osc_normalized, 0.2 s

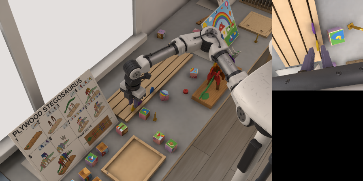R 664 266 68, 0 0 -100, -96 -27 0, 18. Base. Camera -103 800 1232, 53 -38 -75, -59 -81 -1

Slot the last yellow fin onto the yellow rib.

[0.001, 0.000, -0.052, 0.000, 0.000, 0.000, 0.68, 0.000, 0.000, 0.000]
